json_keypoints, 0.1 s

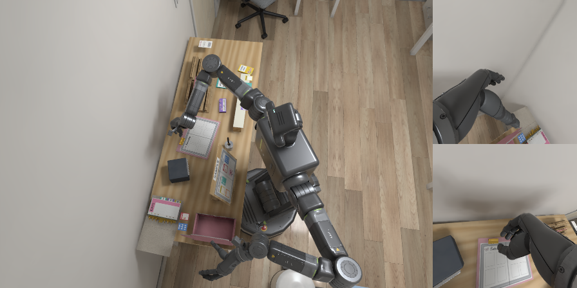R 424 -379 192, 7 16 -98, 40 -91 -12, 18, tips 15 31 124, 21 63 125, 4 63 125, -12 64 122, -27 66 109. L 464 323 464, 62 -54 -58, -64 -77 3, 96, tips 15 12 123, 21 -106 124, 4 -106 125, -13 -107 122, -28 -104 102. Base. Camera 385 420 1705, -8 -40 -91, -94 33 -6
{"right": {"points": [416.0, -398.4, 310.4, 416.3, -361.7, 194.6, 431.4, -395.8, 189.9], "thumb": [15.1, 30.7, 124.3], "index": [20.8, 63.1, 125.5], "middle": [3.7, 63.4, 125.0], "ring": [-12.3, 64.0, 121.6], "little": [-27.4, 65.7, 108.7]}, "left": {"points": [389.8, 387.7, 533.2, 426.4, 279.0, 465.4, 500.9, 367.8, 462.4], "thumb": [15.0, 12.0, 123.1], "index": [21.1, -105.6, 124.2], "middle": [4.0, -106.2, 125.3], "ring": [-12.6, -106.9, 121.5], "little": [-28.1, -104.4, 102.2]}, "base": [0.0, 0.0, 0.000]}

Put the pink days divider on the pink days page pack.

{"right": {"points": [379.9, -437.8, 322.9, 380.2, -414.2, 203.8, 399.9, -446.0, 203.4], "thumb": [15.1, 30.8, 124.3], "middle": [3.7, 64.0, 125.0], "ring": [-12.2, 63.0, 121.6], "little": [-27.3, 65.8, 108.7]}, "left": {"points": [389.0, 387.6, 535.0, 425.7, 278.9, 467.1, 500.2, 367.8, 464.3]}, "base": [0.2, 0.1, 0.000]}
